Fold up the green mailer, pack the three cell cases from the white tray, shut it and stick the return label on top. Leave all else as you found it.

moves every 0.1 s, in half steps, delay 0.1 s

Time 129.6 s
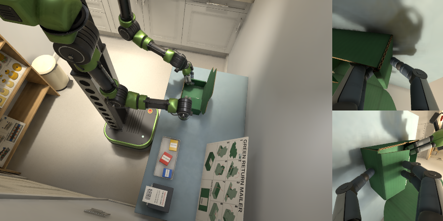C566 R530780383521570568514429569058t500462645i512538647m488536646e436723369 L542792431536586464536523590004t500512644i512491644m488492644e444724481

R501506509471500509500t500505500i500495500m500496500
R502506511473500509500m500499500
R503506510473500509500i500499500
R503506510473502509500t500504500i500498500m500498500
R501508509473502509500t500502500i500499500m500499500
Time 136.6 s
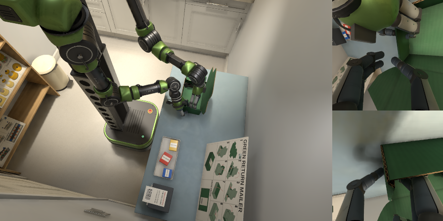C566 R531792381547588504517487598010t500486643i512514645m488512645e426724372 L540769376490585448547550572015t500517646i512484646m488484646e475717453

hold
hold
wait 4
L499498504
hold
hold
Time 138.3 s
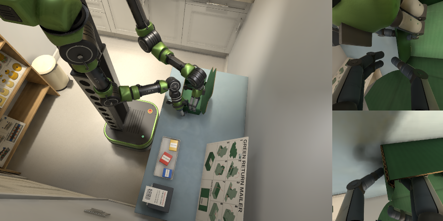C566 R531792381547588504517487598010t500486643i512514645m488512645e426724372 L540773375490585448548550572016t500517646i512484646m488484646e476716452

L502528518
L502530518
L500538517t500504501
Rt500511497i500490496m500486494 L498542516t500508503
Ri500493497 L495542513t500513505
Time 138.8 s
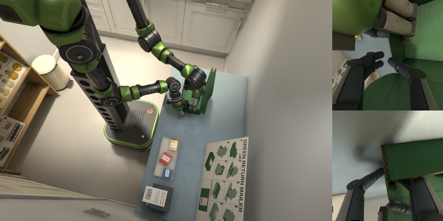C566 R531793381547588504517487598006t500486643i512510644m488509644e426724372 L541777377490584447548551572006t500508642i512484646m488484646e475717453

Rt500511497i500494498 L492540510t500518507
L491536507501500503500t500523509
Lt500527510
Lt500530511
Lt500534512
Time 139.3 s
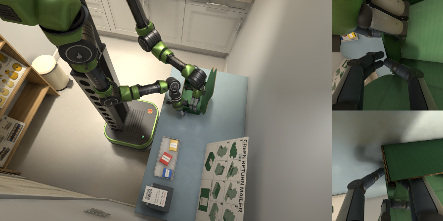C566 R531793381547588504517487598005t500486644i512508644m488508644e427724372 L542779379490584447548551571000t500500637i512484646m488484646e476717454

Lt500538512
Lt500541512
Lt500544512
Lt500545511
Lt500546511
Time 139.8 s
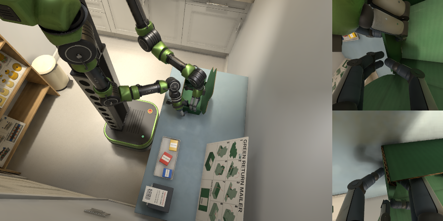C566 R531792381547588504517487598005t500486644i512508644m488508644e427724372 L542779378490584446548551571001t500502638i512484646m488484646e476717454

hold
L491534507
hold
R501502503t500515494i500492497m500486492
R501504503t500518491i500489495m500483490 L491536507
R501508503t500519491 L491538507t500544510
R501510503t500520491i500487495m500481490 L491542507
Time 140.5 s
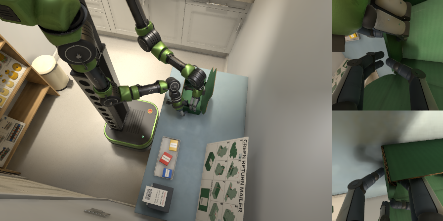C566 R531793381547588504517487598004t500487644i512508644m488508644e427724372 L542779378490584446548551571003t500505639i512484646m488484646e476717454

R500512504
hold
Ri500488494 L493542508
R501512503502500501500
hold
hold
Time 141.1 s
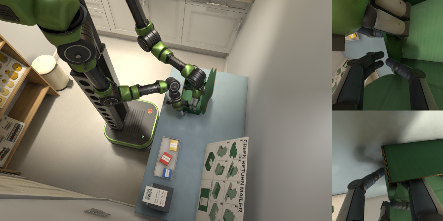C566 R531793381548588504517487598003t500487643i512508644m488508644e427724372 L542779378490584446549551571003t500504639i512484646m488484646e476717454

hold
L492532505
Rt500515494i500491496m500485492 L490522503
R500508504t500505498i500497499m500495498 L490512503
R500506504t500499500i500501500m500501500 L490506503t500544509
R501504503t500498500i500502500m500502500 L493502502
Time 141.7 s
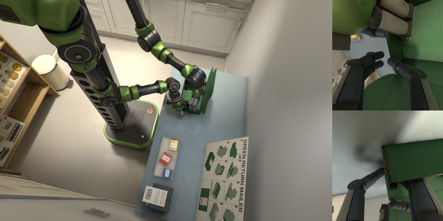C566 R531793381548588504517486598005t500487644i512508644m488508644e427724372 L541777378490584447548551571008t500510642i512484646m488484646e476717453

R501500503i500501500m500501500 L495498502t500539507
L497502503
hold
L498520510t500529503
L500530513t500526502
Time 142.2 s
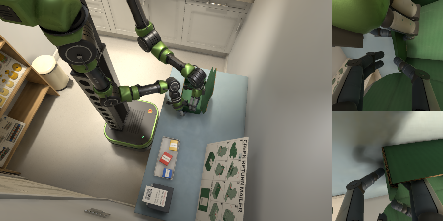C566 R531793381547588505517486598009t500485644i512510645m488511644e427724372 L541775377490584447548551571021t500522647i512484646m488484646e475717453

L499536515t500525502
Rm500498499 L498540516t500525503
L498540516t500526504
L496542516t500527505
L495540513
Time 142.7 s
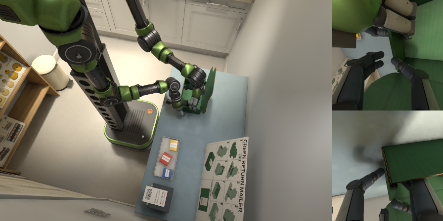C566 R531793381547588505517486598009t500485644i512510645m488511644e427724372 L541776378490584447549551571014t500515644i512484646m488484646e475717454

hold
Rm500498499 Lt500533506
Lt500534506
Rt500501500 Lt500535506
Lt500536505
Lt500537505
hold
Lt500538506
hold
Rm500497499
hold
R503502499
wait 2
R503502499t500501499
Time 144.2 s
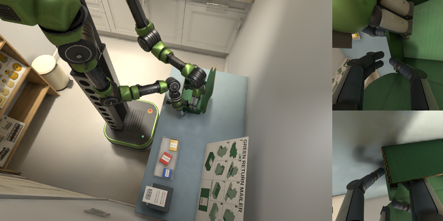C566 R531793381547588504517486598008t500485643i512510644m488510644e427724372 L542777378490584446549551571011t500512643i512484646m488484646e476717454

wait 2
Rt500495502i500499502m500505502
Rt500504499i500498499m500499500
R503502499t500514494i500490496m500491497
Rt500523488i500484491m500483492
Rt500519490m500485493
Rt500519491i500483492m500484493
Rt500518491
R502500501i500484493
R502502501
hold
R502504501
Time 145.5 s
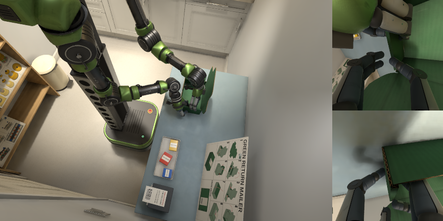C566 R531793381547588504517486598003t500489642i512509645m488509644e427724372 L542777378490584446549551571011t500512643i512484646m488484646e476717454

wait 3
R502506501t500513494i500488495m500488495 L491536507
Rt500510497i500491497m500491497
Rt500507498i500493498m500493498 L492538505
R502508501t500505499i500494498m500495498 L492540505
Rt500504499i500495498m500496498 L492542505
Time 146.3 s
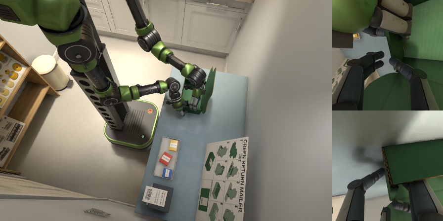C566 R531793381548588504517486598005t500488643i512509645m488510645e427724372 L542777378491584446549551571011t500512643i512484646m488484646e476717454

Rt500504499i500496498 L490542505t500538506
Rt500503499m500497499 L490544505
Ri500497499
Rt500502499m500498499 L490544503
Rt500502500i500498500m500498500
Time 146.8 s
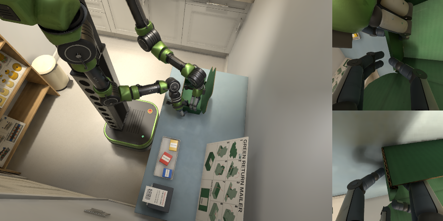C566 R531793381548588504517486598006t500487643i512509645m488510645e427724372 L542777378491584446549551571010t500511642i512484646m488484646e476717454

hold
Rt500503500
Rt500504499i500497499
Rm500497499
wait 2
L489524500
L489504494503498503500
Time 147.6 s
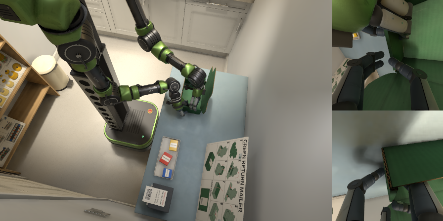C566 R531794381547588504517486598006t500486644i512509645m488510645e427724372 L542777378491584447549551571009t500510642i512484646m488484646e476717454

L487484484
L487466478
L493450485
Rt500502499i500497499m500497499 L499436504499498502500t500529500i500494501m500494501
Rt500501500i500499500m500499500 L500434547499494502500t500501497i500486500m500486500
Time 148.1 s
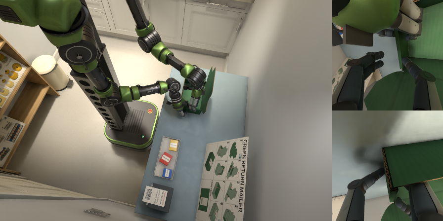C566 R531794381547588505517486598006t500487644i512509645m488510645e427724372 L540772375490585448547550572045t500546649i512484646m488484646e476717452

Rt500499500i500501500m500501500 L495448594499488504500t500489497i500484500m500484500
Rt500498500i500502500m500502500 L492464627499484504500t500485498
Rt500497500i500504500m500503500 L492472642498480506500
Rm500503500 L493474647500480506500t500495499
Rt500498500 L496478645500480506500t500502499i500494500m500494500
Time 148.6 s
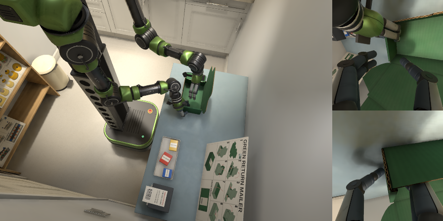C566 R531794381547588505517486598010t500484644i512511645m488512645e427724372 L540762395493584446539552576051t500536646i512468646m488468646e470720461

Rt500501500i500503501 L499488636498484506500t500506499i500492500m500492500
L505502625496488505500t500506500
Ri500504502 L508512618493490506500i500496500m500496500
L509516614491492507500
L509518614491492507500
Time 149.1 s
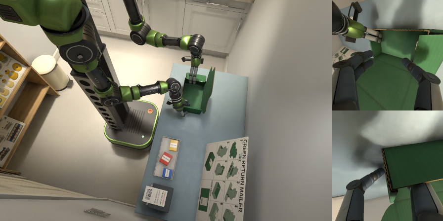C566 R531794381547588505517486598011t500485644i512512645m488514645e427724372 L541761420495582443529556578064t500541646i512460646m488460646e462723472

Ri500504502 L511520609492494505500
L509526586494496504500
Ri500505502 L508530560495498502500
L505536538
Ri500505502 L504538529497500501500
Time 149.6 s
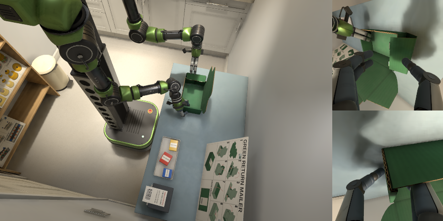C566 R531794381547588505517486598011t500485644i512512645m488514645e427724372 L543766438494579439525561575064t500541646i512460646m488460646e459724476

L503538527497500501500
Ri500506502 L504536525
L501528520
L500516511498500499500
Ri500505502
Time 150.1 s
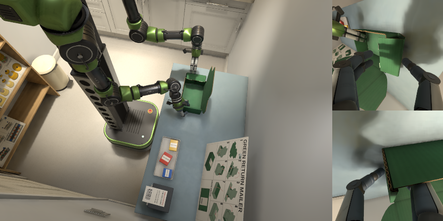C566 R531794381547588505517486598012t500485644i512514645m488514645e427724372 L544772443493578437524562574064t500541646i512460646m488460646e458724477

hold
hold
Ri500504502
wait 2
L499498497
hold
Ri500503502
hold
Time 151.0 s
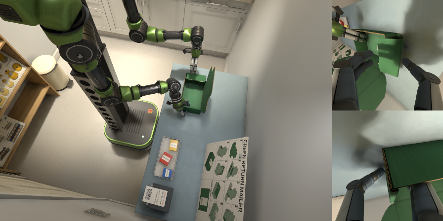C566 R531794381547588505517486598012t500485644i512514645m488514645e427724372 L544773443493577437524563574064t500541646i512460646m488460646e458724477

hold
Rt500501501i500499501m500498501 L492532482500498500500
Rt500501502 L488560464502496501500
Ri500499501 L484566450506496500500
Rt500502499i500498499m500499499 L487546444513496500500t500499500i500501500m500501500
Rt500510495i500492497m500493497 L488522446522496499500t500496500i500503500m500503500
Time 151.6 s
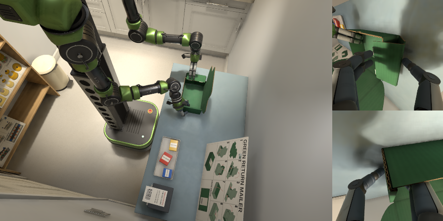C566 R531794381547588505517486598011t500485646i512513646m488512646e427724372 L543781438494578438523561575064t500541646i512460646m488460646e458724477

Rt500516492i500488495m500488495 L491510450530496498500t500492499i500506500m500506500
Rt500513493i500489496m500491496 L492504457540498500500t500492499
Rt500513494m500491496 L494504464547498500500t500491498i500507499m500507499
Rt500512495i500492498 L496506475551498502500t500490499i500508499m500508499
L499510487551498502500t500490499i500508499m500508499
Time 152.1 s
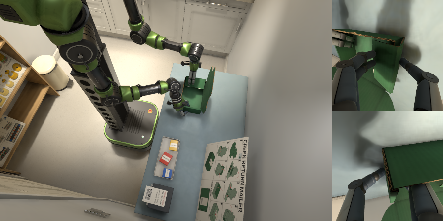C566 R531794381547588505517486598005t500488643i512510644m488510645e427724372 L541784430495591458521542588050t500534644i512467646m488467646e461723473

Rt500513495 L500514496546498498500t500490498i500508499m500508499
L500516500536500494500t500490498i500508499m500508499
L497522501522500480500t500490498i500507499m500507499
Rt500512495i500493498m500492497 L497526503507500469500t500492499i500506499
Rt500511495i500494498 L495526502496500458500t500495500i500503500m500502500
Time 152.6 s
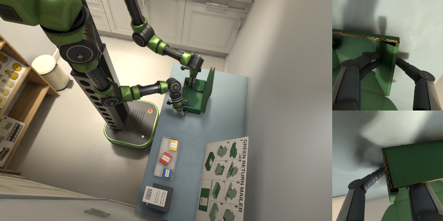C566 R531794381547588505517486598005t500488644i512509645m488510645e427724372 L542787429500599483521516596030t500524643i512477645m488478645e466722468

Rm500493497 L495522502490500452500t500499501i500499501m500499501
Rt500510496i500495499 L496518500488500451500t500501501i500497501m500497501
L496516500488500451500t500499500i500499500m500499500
Rm500493498 L497512503490500462500t500490497i500507498m500506498
Rt500509496m500494498 L498506506t500486495i500511497m500510497
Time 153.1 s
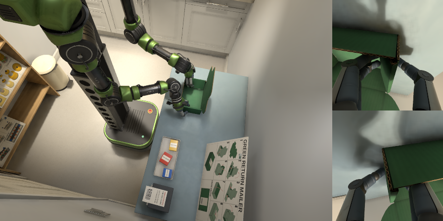C566 R531794381547588505517486598005t500488644i512510645m488510645e427724372 L542791430530593478526514596030t500524644i512477645m488477645e453724475

Ri500496499 L500504506496500488500t500484495i500512497m500511497
L500502504496500492500t500485495i500511497m500509498
L500500504t500486496i500509498m500507499
Ri500497500m500495498 L499500504498502495500t500486496i500508499m500507499
Rt500509496 L500500504498502495500t500486495i500506499m500507498
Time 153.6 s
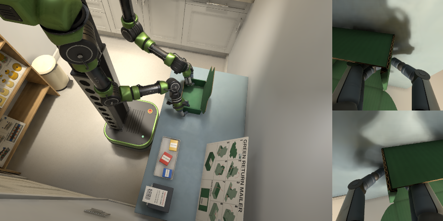C566 R531794381547588504517486598005t500487644i512509644m488509645e427724372 L543792431538589476527514595007t500514642i512489643m488489642e448724479

L499500504t500488496i500505499m500507498
L499500502499500497500t500492498i500503500m500504499
Lt500497500i500500501m500502500
Lt500500501i500498501m500500501
Lt500498500i500500501m500502499
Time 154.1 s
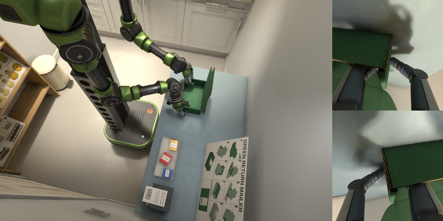C566 R531794381547588505517486598005t500487644i512509645m488509645e427724372 L543792432540588475528514595006t500512643i512489644m488489644e447724480

Lt500490496i500507498m500509497
Lt500481491i500514494m500515493
Lt500482490i500514493m500515493
Lt500480490i500515493m500517492
Lt500481491
hold
Lm500517492
hold
Rt500507498i500499500m500496499 Lt500482492i500514494
Rt500502499m500499499 Lt500484493i500512495m500515493
Rt500499500i500501500m500501500 L500502500t500485493i500511495
Rt500498500i500502500m500502500 Lt500486494m500514494
Rt500497500i500504500m500503500 L500504500t500487495i500510496
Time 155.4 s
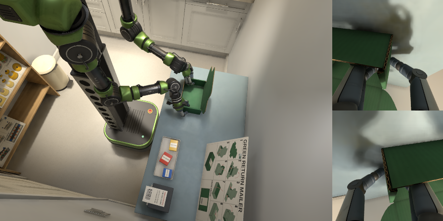C566 R531794381547588505517486598007t500485644i512509644m488510645e427724372 L543792432540588475528514595004t500511643i512490645m488490644e447724480

Rt500496500i500506501m500505500 Lm500513494
R497498501t500492501i500512502m500509501 L500506500t500488495i500509496
R496476500t500494501i500515503m500509501
R493452502500498500500i500515503
R492430504500496500500
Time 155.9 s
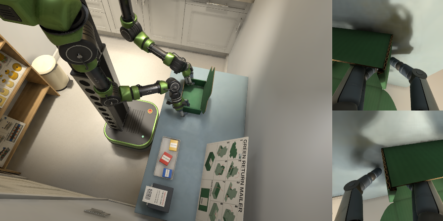C566 R531793381547588505517486598025t500478645i512521646m488519646e427724372 L543792432540588475528514595004t500511643i512490645m488490644e447724479

R490424503500494500500i500501500
R489426502507492505500i500497499m500501500 Lt500489496
R487434500516492510500
R485440499520492514500i500497500
R490444503524492517500t500504500i500497500m500496500
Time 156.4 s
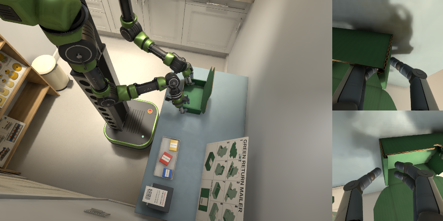C566 R529779382544589511513482597028t500477645i512523646m488522646e423724371 L543792432540588475528514595004t500511643i512490645m488490644e447724479

R511452523524488517500t500505500i500496500
R535460545524486517500i500495500m500496500
R551468564524482517500t500503500m500497500 L500506500500500500500
R561472571524482517500i500499500m500499500
R562474574525482518500t500506498i500496499m500495499
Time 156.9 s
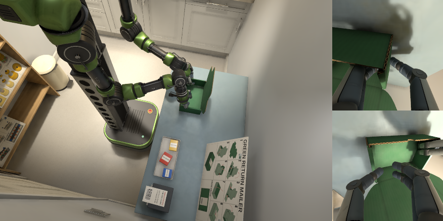C566 R533771389532591528508468594018t500482645i512518646m488517646e431724373 L543792432540588475528514595004t500511643i512490645m488490644e447724479

R563474577524482517500t500502500i500499500m500499500
R559478590521482512500t500505498i500495499m500496499 Lt500490496i500508497m500514493
R555484605517480506500t500497501i500500501m500501501
R550488619514480503500
R548490624511480500500 L497506501
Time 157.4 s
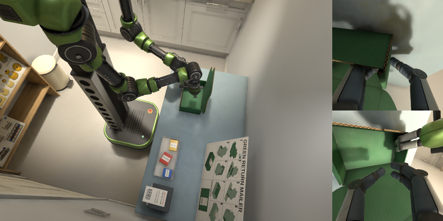C566 R545767406519588544499455589013t500485644i512515646m488515646e449720377 L543792432540588475528514595004t500511643i512490645m488491644e447724479

R547492626511482500500m500501500
R546496624511482500500
R536518599
R521540570
R510542538
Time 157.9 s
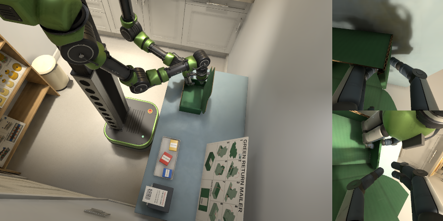C566 R554767430513585551489450586016t500483645i512516647m488516647e463714386 L543792432541588475528514595004t500511643i512490645m488490644e447724480

R502528518
hold
Lt500490497m500515493
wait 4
R496498499
hold
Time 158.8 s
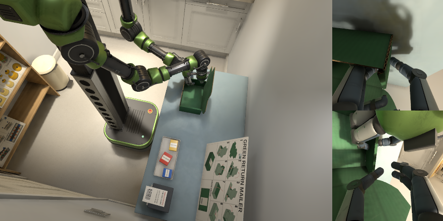C566 R554772433513585552489449586016t500483645i512516647m488516647e465713388 L543792432541588475528514595004t500511644i512490645m488490644e447724480

Lm500516492
R498498499
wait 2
R499508497 Lt500494498i500506498m500512494
R498518495500498500500 Lt500495499i500504499m500510496
R497524490 Lt500496499i500503499m500508496
R497526486 Lt500497499i500502499m500507497
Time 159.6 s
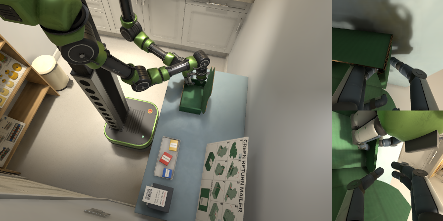C566 R554773433513585552489449585016t500483645i512516647m488516647e464713388 L543792432541588475528514595004t500512644i512490645m488490644e447724480

R495526483 Li500501500m500506498
R495528485 Lt500498499m500505498
R494534487 Li500501500
R493540489t500495502 Lt500497500
R492540493t500491504 L499506502m500505499
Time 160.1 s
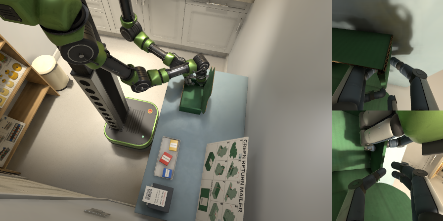C566 R554777430513584552488449585009t500490643i512516647m488516647e464713386 L543792432541588475528514595006t500513644i512489645m488490644e447724480

R491536497t500487506
R490532498t500481508 L500506500
R489528500499500502500t500477509 L500508500t500496499i500502500
Rt500473510 L500510500
Rt500470510
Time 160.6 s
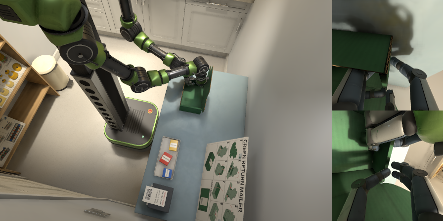C566 R555779429514584552488449585001t500498639i512516647m488516647e464713386 L543793432541588475528514595006t500513645i512489645m488490644e448724479

Rt500467510 L498508499
Rt500463510
Rt500461510
Rt500458510
Rt500457509
